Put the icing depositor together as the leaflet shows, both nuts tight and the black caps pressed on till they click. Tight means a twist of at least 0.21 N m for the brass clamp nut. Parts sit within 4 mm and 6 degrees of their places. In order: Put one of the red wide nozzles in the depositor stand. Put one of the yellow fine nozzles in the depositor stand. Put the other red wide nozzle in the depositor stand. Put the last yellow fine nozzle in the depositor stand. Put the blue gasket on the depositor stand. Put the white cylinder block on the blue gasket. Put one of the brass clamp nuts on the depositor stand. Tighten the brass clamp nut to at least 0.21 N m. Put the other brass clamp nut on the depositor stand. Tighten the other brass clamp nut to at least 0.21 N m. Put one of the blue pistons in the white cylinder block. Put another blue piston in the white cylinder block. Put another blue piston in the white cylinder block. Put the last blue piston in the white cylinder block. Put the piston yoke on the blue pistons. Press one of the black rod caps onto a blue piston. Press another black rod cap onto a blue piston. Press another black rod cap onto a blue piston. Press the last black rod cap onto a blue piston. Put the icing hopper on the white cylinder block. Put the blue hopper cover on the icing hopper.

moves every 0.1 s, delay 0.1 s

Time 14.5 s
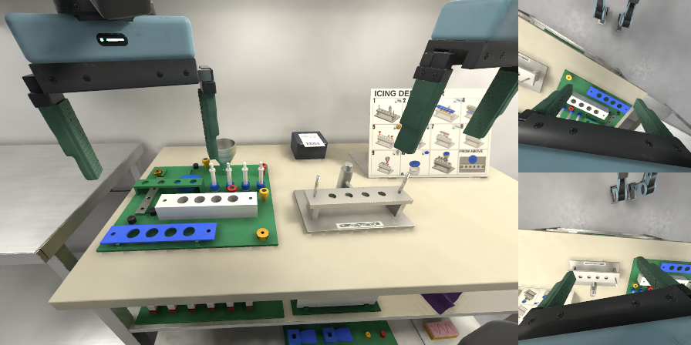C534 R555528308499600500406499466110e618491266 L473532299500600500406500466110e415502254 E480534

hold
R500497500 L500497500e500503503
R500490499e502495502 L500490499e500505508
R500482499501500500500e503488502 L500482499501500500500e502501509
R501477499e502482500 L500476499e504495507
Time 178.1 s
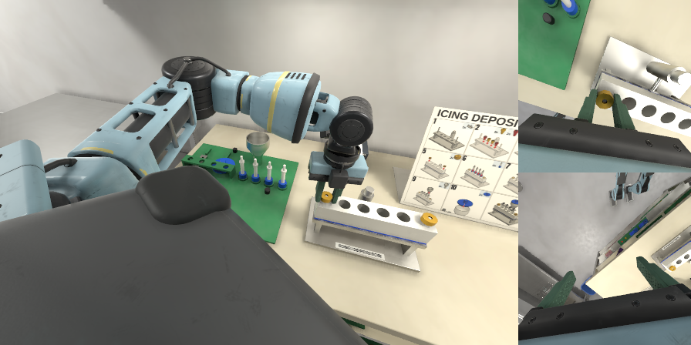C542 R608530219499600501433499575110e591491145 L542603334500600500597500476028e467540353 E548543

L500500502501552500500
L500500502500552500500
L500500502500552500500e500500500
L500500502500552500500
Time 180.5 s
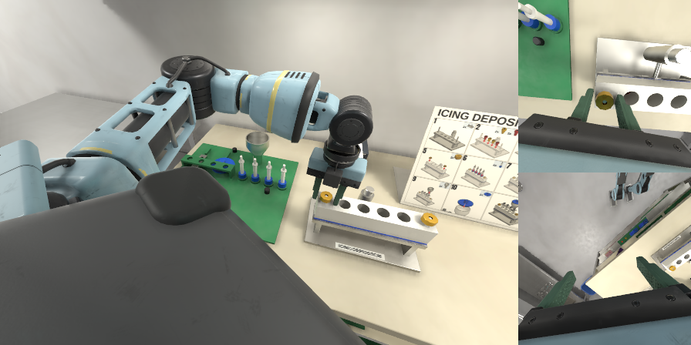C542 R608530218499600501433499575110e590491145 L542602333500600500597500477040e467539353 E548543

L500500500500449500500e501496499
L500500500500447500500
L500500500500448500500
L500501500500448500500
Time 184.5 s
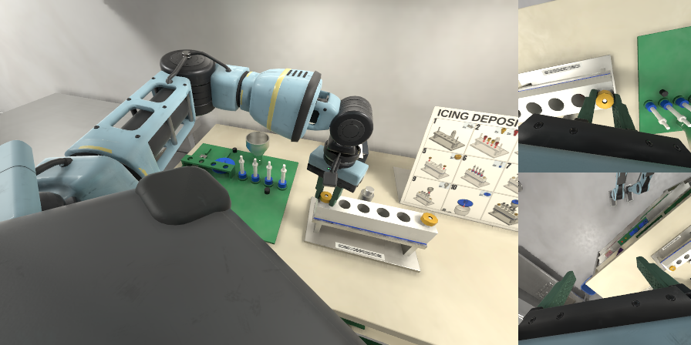C542 R608530219499600501433499575110e591491145 L542603334500600500438500579028e467537353 E548543

L500500501500550500500
L500500501500550500500e499501501
L500500501500550500500
L500500501500550500500
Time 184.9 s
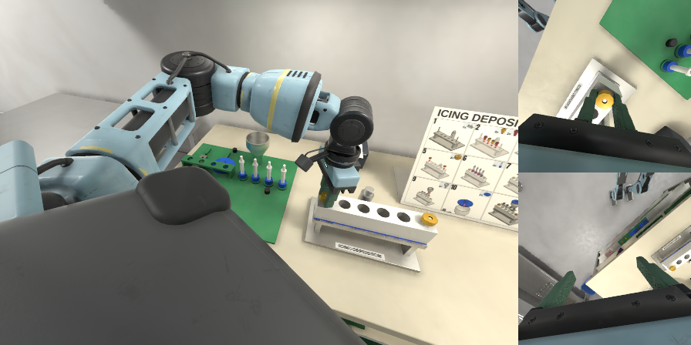C542 R608530218499600500433499575110e590490145 L542602333500600500501500600028e467537352 E548543

L500500501500550500500e499501500
L500501501500551500500
L500501501500550500500
L500501502500549500500e499500500
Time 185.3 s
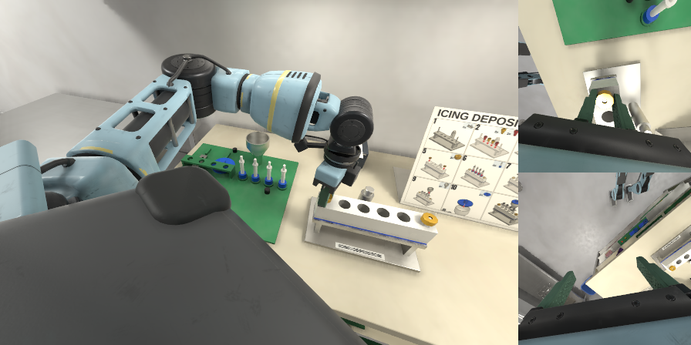C542 R608530219499600501433499575110e591491145 L542603333499600500576500565028e467539353 E548543

L500501502500551500500
L500501502500550500500
L500501501500550500500e499501501
L500501501500550500500
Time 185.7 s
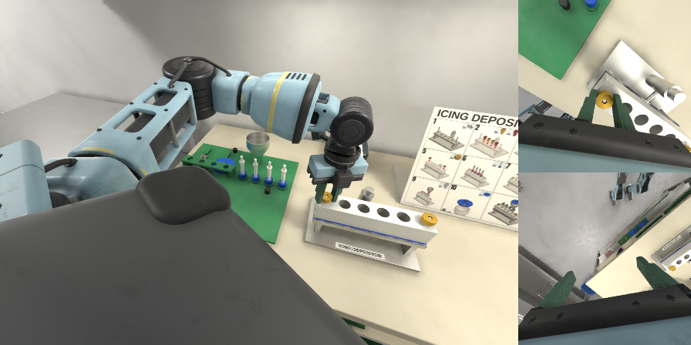C542 R608530219499600501433499575110e591491145 L542603334500600500600500503028e467540353 E548543

L500501501500548500500
L500501501500538500500
L500501501500525500500e499498500
L500501501500514500500
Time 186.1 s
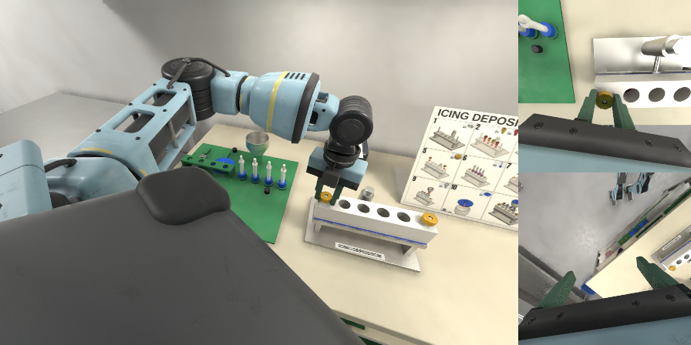C542 R608530218499600501433499575110e590491145 L542602333500600500583500444029e467540353 E548543

hold
hold
L499501500500501500514
L499501500500501500512
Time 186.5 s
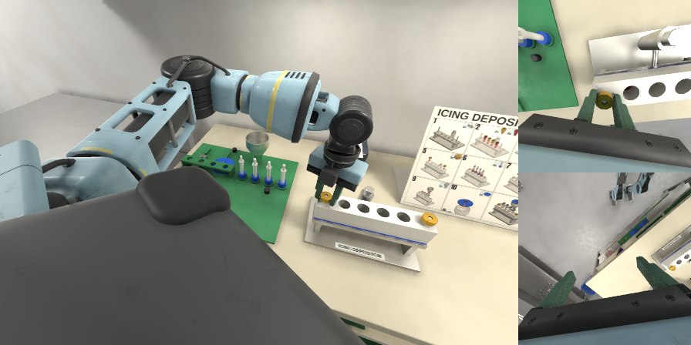C542 R608530218499600501433499575110e590491145 L542602334500600500579500438029e467539353 E548543

hold
hold
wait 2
L500489500
L498479502500498500503
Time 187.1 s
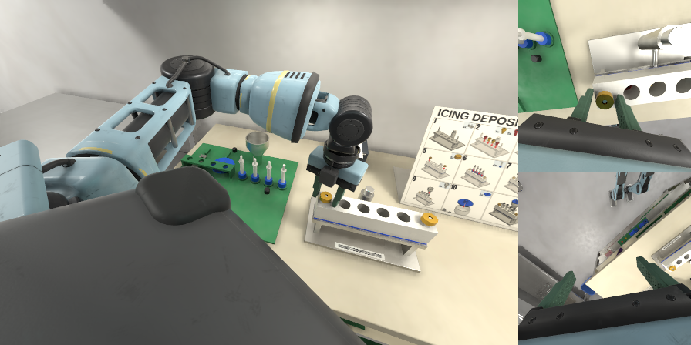C542 R608530218499600501433499575110e590491145 L542602334500600500578500437040e467539353 E548543

L490480509500493500503
L481489516500488500496
L475496521500484500500
L473501524500482500500
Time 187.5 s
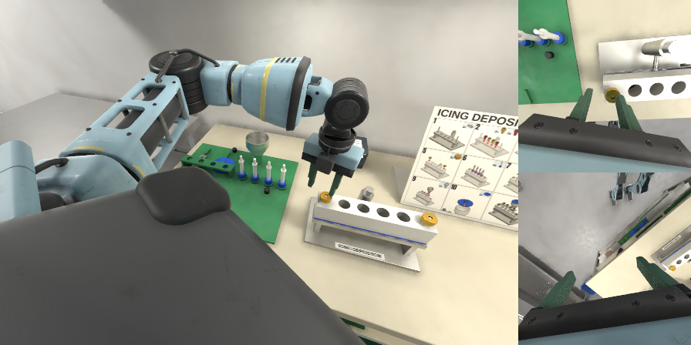C542 R608530218499600501433499575110e590491145 L536595339500600500586500448037e458537353 E548543

L473503525500482500500e470500500
L472503524500482500497
L472503524500481500500
L471505524500481501500
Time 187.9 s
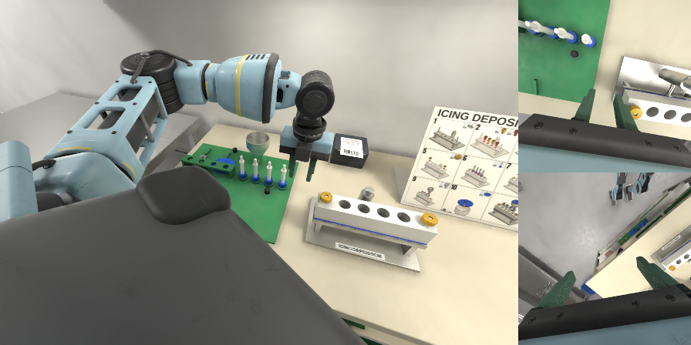C542 R608530219499600501433499575110e591491145 L525596348500600500596500471034e447538353 E548543

L472504525500482500500
L473504525500482500496
L473504524500482500500
L472504524500482500500
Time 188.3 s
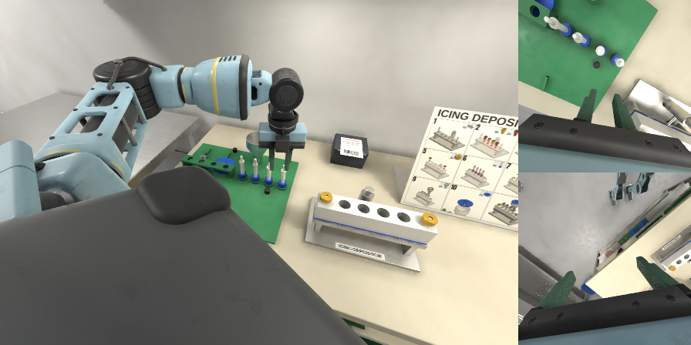C542 R608530219499600501433499575110e591491145 L513598359500600500600500499030e435541352 E548543

L472504524500482501500
L472504525500481501497
L473504524501482500507e483499494
L472504524501482500500e481501493
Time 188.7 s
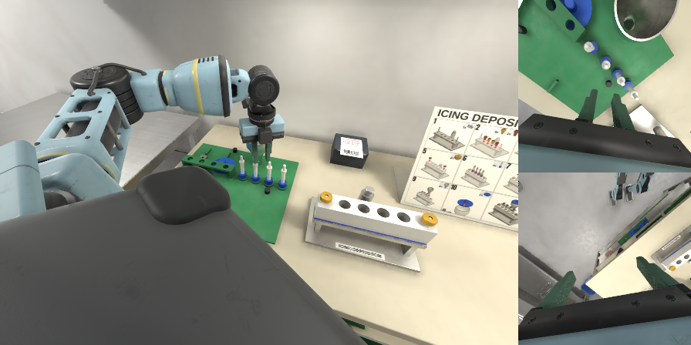C542 R608530219499600501433499575110e591491145 L500600370500600500596500528027e426543349 E548543

L474503523500483500500e485503494
L477504520500485500497
L483502515500489500500
L488502511500492501500
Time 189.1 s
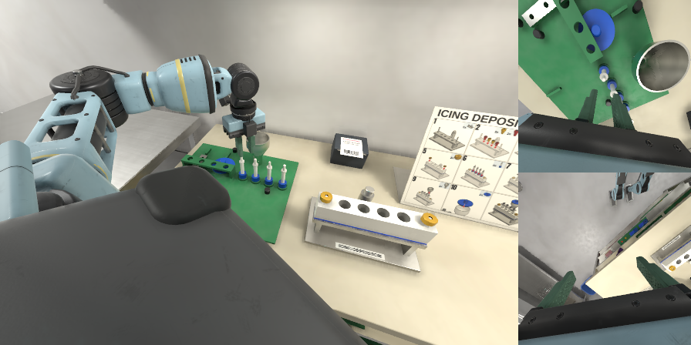C542 R608530219499600501433499575110e591491145 L489601380500600500586500551027e419544347 E548543

L495500506500496500500
hold
hold
L500500500
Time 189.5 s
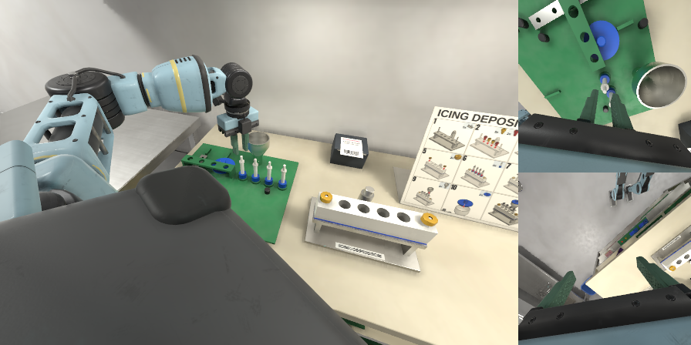C542 R608530219499600501433499575110e591491145 L486602383500600500582500558024e417544346 E548543

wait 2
L500507500
L501513500
L501516500500499500500
L501515500
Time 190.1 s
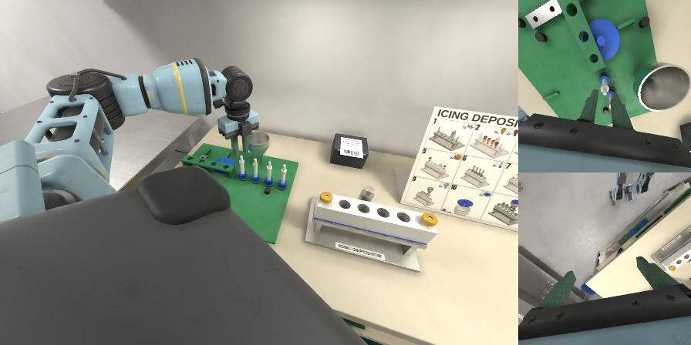C542 R608530219499600501433499575110e591491145 L486605383500600500582500558024e418545346 E548543

L500514500
L500512500
L500507500
hold
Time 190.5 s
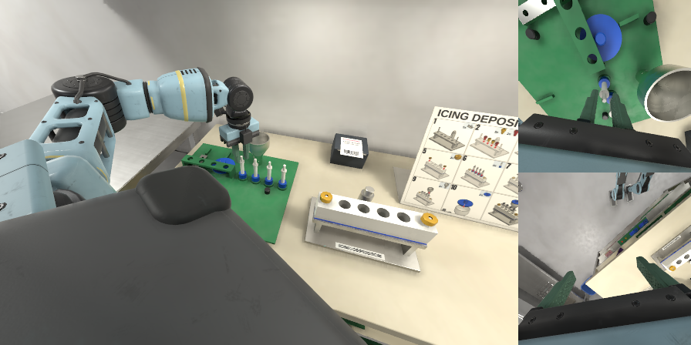C542 R608530219499600501433499575110e591491145 L486611383500600500581500558024e418546346 E548543

hold
L500500500500500500476
hold
hold
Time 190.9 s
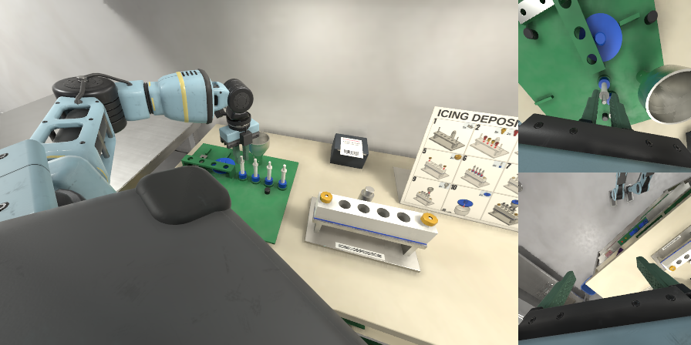C542 R608530219499600501433499575110e591491145 L486611383500600500581500558013e418546346 E548543

hold
hold
hold
L500489500
L500476500
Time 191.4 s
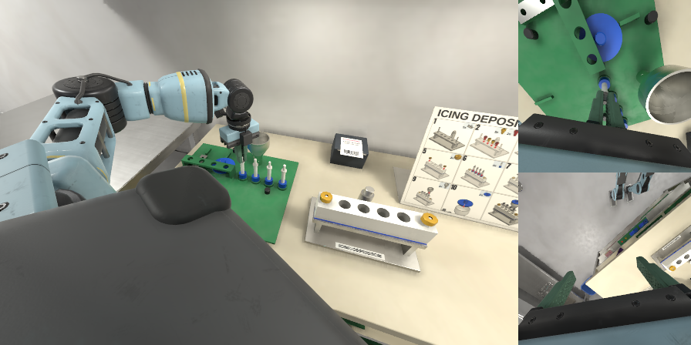C542 R608530219499600501433499575110e591491145 L486611383500600500581500558007e418546346 E548543

L500466500
L500459499
L503454497500499501500
L509454494500497500500e508486503
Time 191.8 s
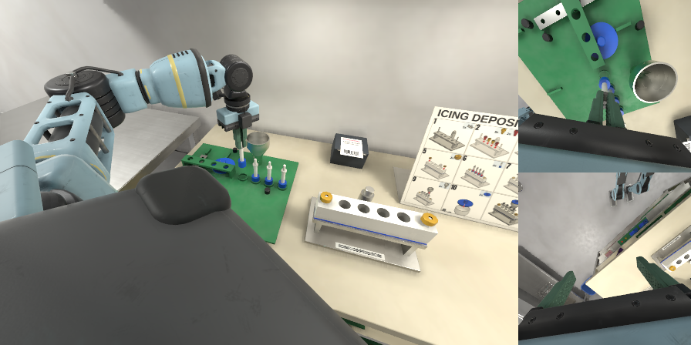C542 R608530219499600501433499575110e591491145 L486595383500600500581500559007e418544346 E548543

L522462487500492500500
L533471479500487500500
L540481475500484500500
L542487474500484500500
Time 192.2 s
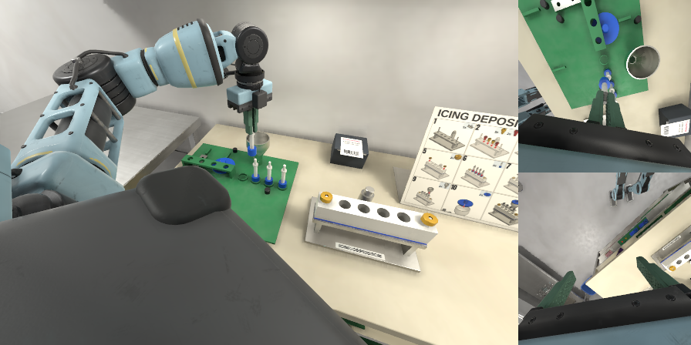C542 R608530219499600501433499575110e591491145 L497579376500600501571500570007e424538348 E548543

L543493473499484500500e532487507
L544496472499483500500
L544497472500482500500
L544498473500482499500
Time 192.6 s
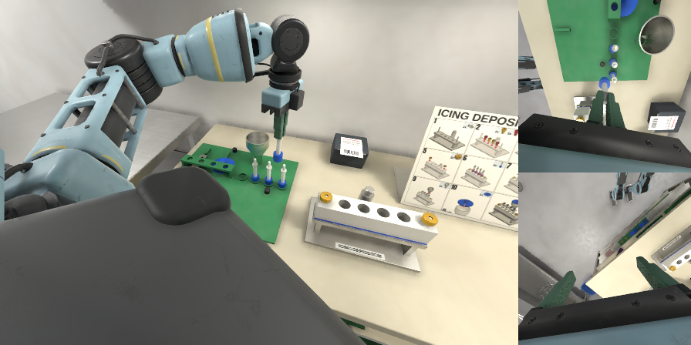C542 R608530218499600500433499575110e591491145 L516576364499600500551500586007e438532351 E548543

L544500473500483499500
L544500472500483499500e540489498
L544499472500483500500
L543499473500483500500
